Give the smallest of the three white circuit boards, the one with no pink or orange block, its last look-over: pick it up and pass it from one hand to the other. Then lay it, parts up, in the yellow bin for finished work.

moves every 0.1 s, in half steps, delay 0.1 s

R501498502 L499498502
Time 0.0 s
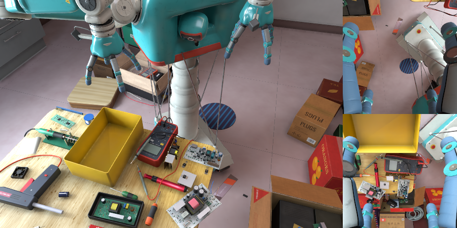C546 R455599396499600500590500543126t500427623i572500623m500572623r428500623e390557423 L550586406500600500410500457126t500573623i573500623m500427623r427500623e605545453

Li502500499r498500499
Li508500496r492500496
L500496500i514500492r486500492
Li519500488r481500488
Li514500491r486500491
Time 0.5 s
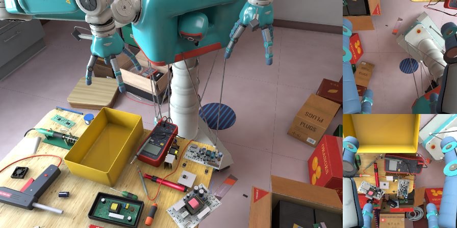C546 R456599396499600501590500543126t500427623i572500623m500572623r428500623e390557422 L550586406500600500410500457126t500573623i582500618m500427623r418500618e605545453

Li511500492r489500492
Li505500496r495500496
Li503500497r497500497
Lt500499500m500501500
L500508500497500503500t500491500m500509500
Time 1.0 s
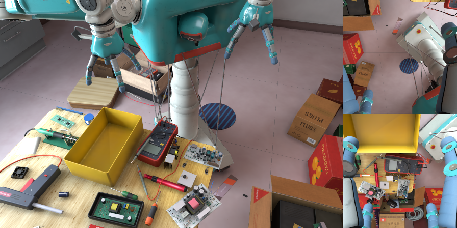C546 R456599396499600501590500543126t500427623i572500623m500572623r428500623e390557422 L550586406500600500410500457126t500573623i595500609m500427623r405500609e604545453

L501522496495498510500t500488500m500512500
L504536493491498517500t500489500i501500500m500511500r499500500
L505546488486498521500t500492500m500511500
L505552488485498526500t500494500m500511500
L505556488484498530500t500495500m500511500
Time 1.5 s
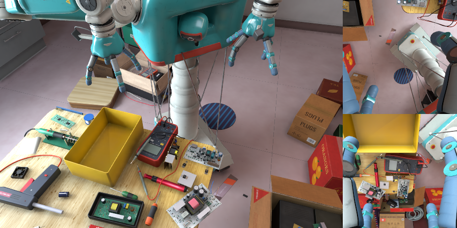C546 R456599396499600501590500543126t500427623i572500623m500572623r428500623e390557422 L551595404486599491411484457101t500558624i597500608m500443624r403500608e612551454

L504560486480496531500t500495500m500511500
L504560486480496531500t500494500m500511500
L504558486482496531500t500492500m500511500
L502556487482498531500t500492500m500512500
L503556489481498533500t500492500m500512500
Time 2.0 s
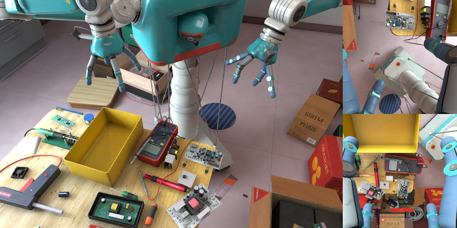C546 R456599396499600501590500543126t500427623i572500623m500572623r428500623e390557422 L551612399459588475422452459075t500548624i596500608m500459624r404500608e627568459

L503556489481496533500t500493500m500513500
L500556487480496531500t500489500m500506500
L498556488480496531500t500488499m500506499
R498498501 L498556488482496531500t500487499
L498556488482498531500t500497499m500508498
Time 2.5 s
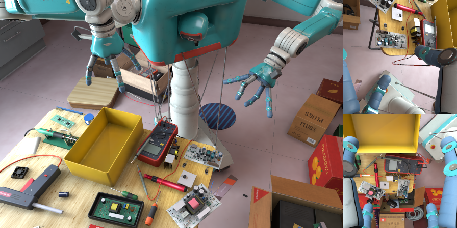C546 R456599396499600501590500543126t500427623i572500623m500572623r428500623e390557422 L551627395437566459442425468047t500533623i596500608m500472623r404500608e636590467

L496556487480498531500t500491496i498500502m500518493r502500502
L495558485481496533500t500499500i499500500m500501500r501500500
L495558485483496532500t500491498i499500501m500508497r502500501
L493560485482498531500t500501502i501500499m500491503r499500499
L491560484480498529500t500499500m500501500r498500498
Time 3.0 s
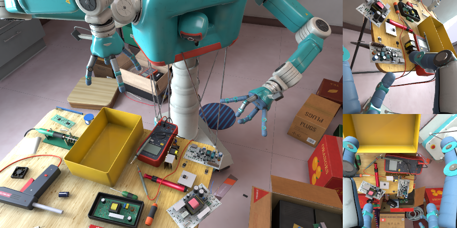C546 R456599395499600501590500543126t500427623i572500623m500572623r428500623e390557423 L550642390422536448469407481028t500524621i594500611m500482620r407500612e633615476

L491562484480496531500t500502502m500492503r498500498
L489562485482496529500i502500498r497500497
L489558485483496526500
L488550487485498519500r497500497
L488542489491498511500i503500497
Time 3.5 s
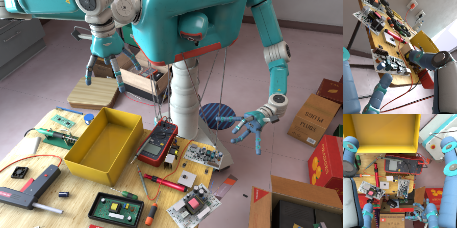C546 R455599396499600501590500543126t500427623i572500623m500572623r428500623e390557423 L548658385418505442496400497037t500526623i594500610m500475623r408500612e610644486

L491528492495500506500
hold
L498498501498500501500
Li502500498
hold
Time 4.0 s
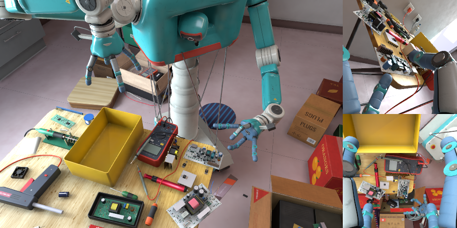C546 R455599396499600500590500543126t500427623i572500623m500572623r428500623e390557423 L546664383418499442500400500037t500526623i594500610m500474623r409500613e600646484

Li503500497
hold
Li502500498
L501494502
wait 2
L498500501
L495512497i502500498
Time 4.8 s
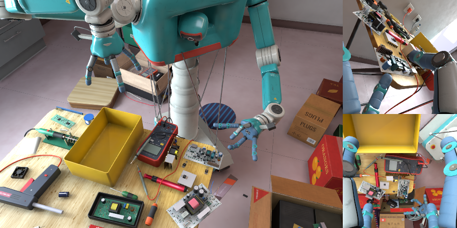C546 R455599396499600501590500543126t500427623i572500623m500572623r428500623e390557423 L547663383419500442500400500037t500526623i593500611m500474623r409500613e600647485

L490526495
L483534491502500499500
L475532487i502500498
L469522482
L469510480t500495500i504500496m500504500r495500496
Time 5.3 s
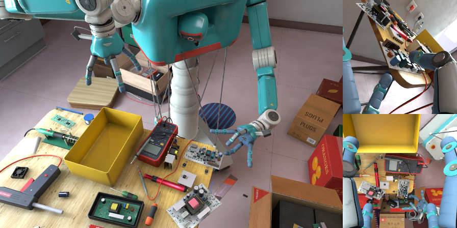C546 R455599396499600501590500543126t500427623i572500623m500572623r428500623e390557423 L543670381419500442500400500037t500526623i592500612m500474623r409500613e594646480

L474502483m500505500
L481498487t500494500m500505500
L489498493t500494500m500505500
Lt500495500m500505500
Lt500494500m500505500
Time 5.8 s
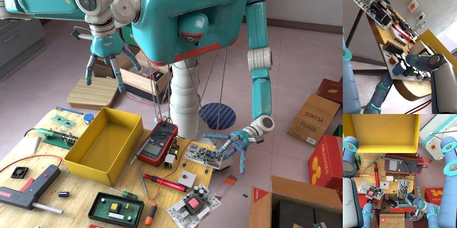C546 R455599395499600501590500543126t500427623i572500623m500572623r428500623e390557423 L537672377419500442500400500026t500519623i592500612m500479623r404500609e588642474

Lt500495500m500506500
Lt500495500m500506500
Lt500496500m500501500
Lt500491495i503500498m500514492r501500501
Lt500483488i501500500m500527482r503500503
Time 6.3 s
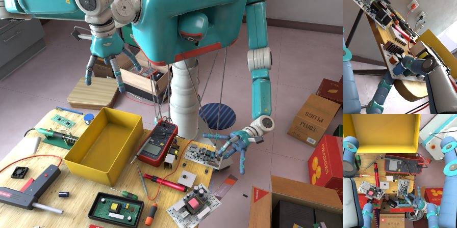C546 R455599395499600501590500543126t500427623i572500623m500572623r428500623e390557423 L537672377419500442500400499016t500513624i592500612m500483625r404500609e588642474

R502498499t500504500i496500500m500496500r504500500 L501494502500498500500t500477483i497500502m500535473r506500505
R517508493500496500500t500510500i495500500m500495500r505500500 L500486500500494500500t500478484i494500505m500533475r507500505
R535520483500492500500t500505500 L498476501500488500500i494500504r506500504
R554532473500488500500t500503500i496500500m500496500r504500500e545566421 L496466501500484500500i497500502r505500504
R570538468500484500500t500501500i496500500m500496500r504500500e557544426 L495456504498478501500i498500501r506500504
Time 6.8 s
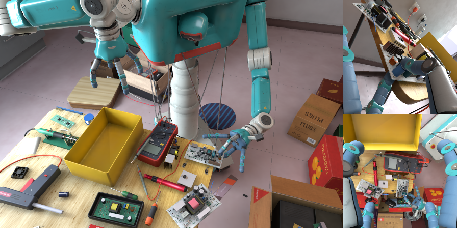C546 R459602394499600501589500546119t500435623i568500624m500568624r432500624e393567414 L537670377421501438500400499012t500511622i588500616m500485623r411500615e589645478

R579542465498480501500t500502500i496500500m500496500r504500500 L490448503498472501500i495500503
R584548460498478499500t500499500i499500500m500499500r501500500e574530434 L487444504498468501500
R587552457499476498500t500506501i490500502m500490502r510500502e573526444 L485442505498466501500i495500503r504500502
R588550459499476498500t500501500i499500500m500499500r501500500e575522450 L480436504498464501500i496500502r504500502
R588552459499476498500t500505501i492500501m500492501r508500501e579528457 L478440504498468501500e559460459
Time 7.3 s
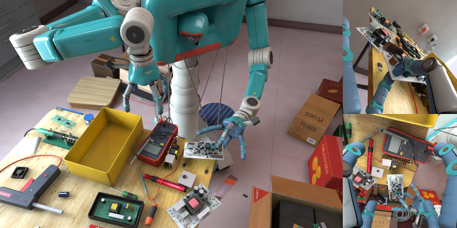C546 R481615383499600500579500562112t500436624i562500624m500562624r438500624e412577395 L535657377440500420500400500012t500511622i582500619m500485623r418500619e595649487

R583548458498478499500t500498499i504500499m500504499r496500499 L480450504498472501500t500479485i498500501m500533475r504500502e526462463
R577546464498480499500i504500499m500504499r496500499 L479456506498480501500i498500501r504500502e506474471
R568540469500484500500t500498499 L481464506500490500500e502484479
R556532472500488500500 L490478501
R542522481498492499500
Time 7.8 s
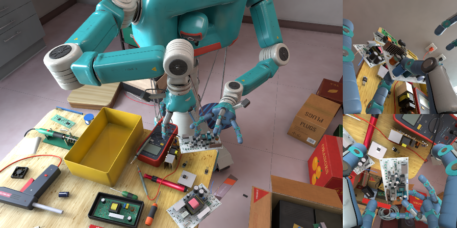C546 R503628372500600501565500576111t500437623i562500624m500562624r438500624e433586385 L529644378459499409500400501012t500511622i578500621m500485623r423500621e603641477

R520510492
R506502498 L499496502
hold
hold
hold
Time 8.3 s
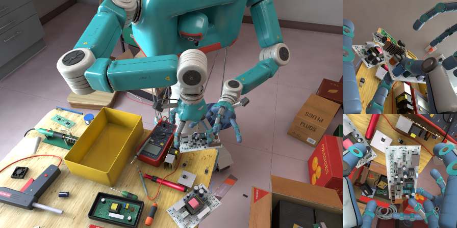C546 R509632369500600500562500578112t500437623i563500624m500563624r437500624e439588384 L529644378459499409500400501012t500511622i578500621m500485623r424500622e603640477

hold
R497494503
hold
R499494502
hold
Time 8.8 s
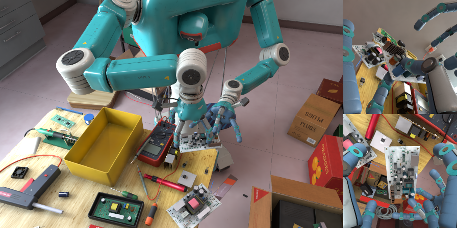C546 R508632369500600500562500578112t500437623i563500624m500563624r437500624e438588384 L529644378459499409500400501012t500511622i578500621m500485623r424500622e603640477

hold
hold
R506508505
R512520507502500499500
R515530508501500498500
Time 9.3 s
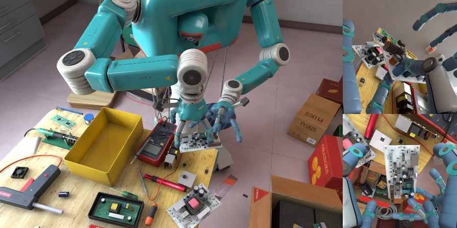C546 R509633370500600500562500578112t500437623i563500624m500563624r437500624e439588384 L529644378459499409500400501012t500511622i578500621m500485623r424500622e603640477

R514532506501498498500
R512536507
R511536507
R507534504499500498500
R503528503
